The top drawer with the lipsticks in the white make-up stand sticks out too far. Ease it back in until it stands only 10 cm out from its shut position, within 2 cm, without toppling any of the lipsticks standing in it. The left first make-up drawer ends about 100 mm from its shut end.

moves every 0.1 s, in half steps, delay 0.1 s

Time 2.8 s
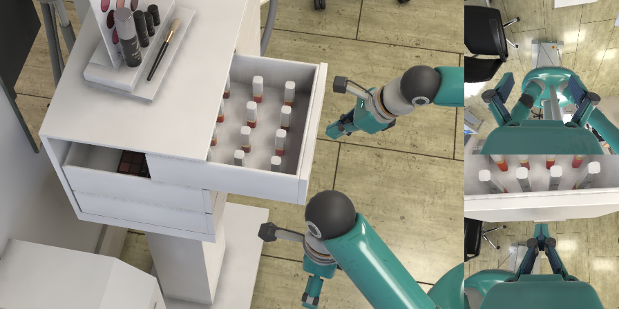C559 R540819455442580513522500598000e645775434 L526801369500600500536500593096e569778323

R481496505
R483498503
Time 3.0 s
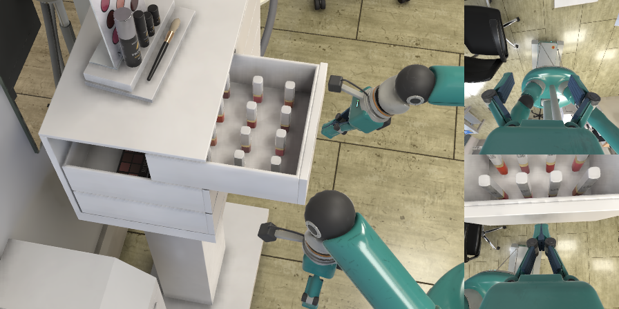C559 R538819455442580513522500598000e643775434 L526801369500600500536500593096e569778323

R481498503
R477498504
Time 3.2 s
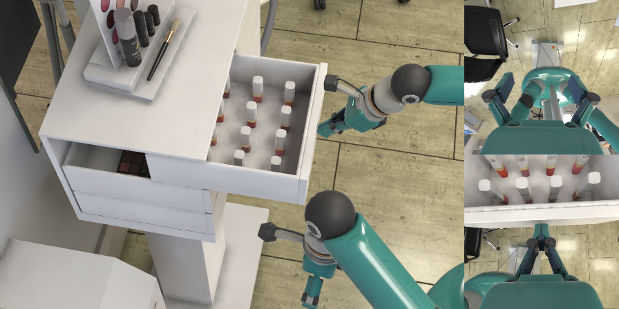C559 R536819456442580513522500598000e641775434 L526801369500600500536500593096e569778323

R471496505
R466498507 L498498500
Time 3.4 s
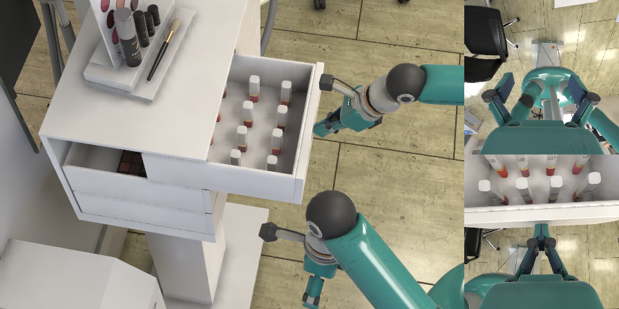C559 R533819456442580513522500598000e638775435 L526801369500600500536500593096e569778323

R465498506
R465498506
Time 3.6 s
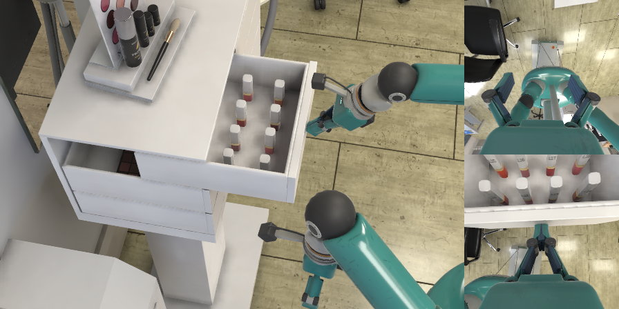C559 R530819457442580513522500598000e635776435 L526801369500600500536500593096e569778323

R464498508
R462498508
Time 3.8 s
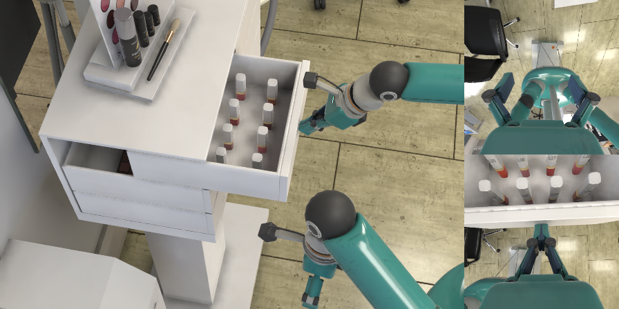C559 R526819458442580513522500598000e631776436 L526801369500600500536500593096e569778323

R462498508
R462498508
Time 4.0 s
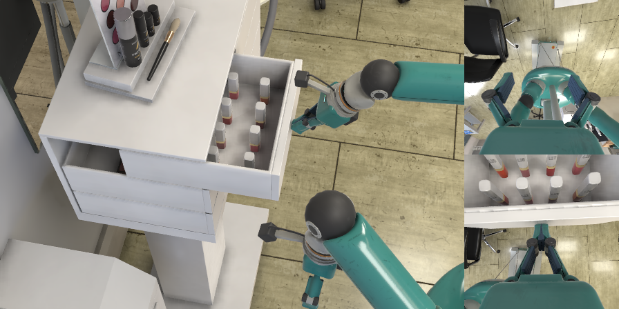C559 R522819459442580513522500598000e627777436 L526801369500600500536500593096e569778323

R466498507
R468498507
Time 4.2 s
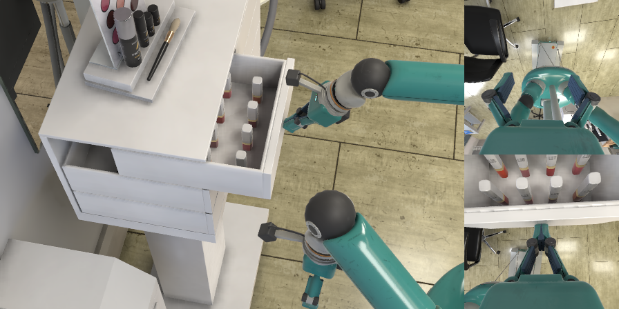C559 R517819460442580513522500598000e621778437 L526801369500600500536500593096e569778323

R475498506
R479498505
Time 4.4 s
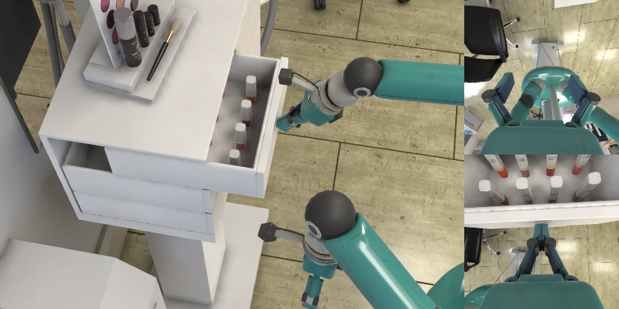C559 R515819460442580513522500598000e620778437 L526801369500600500536500593096e569778323

R485498504
R491498503
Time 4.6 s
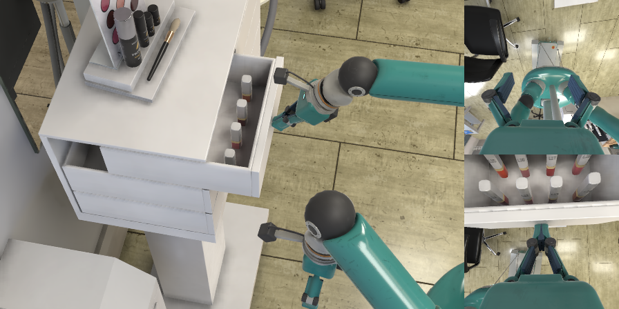C559 R513819461442580513522500598000e617779437 L526801369500600500536500593096e569778323

R496498501
hold
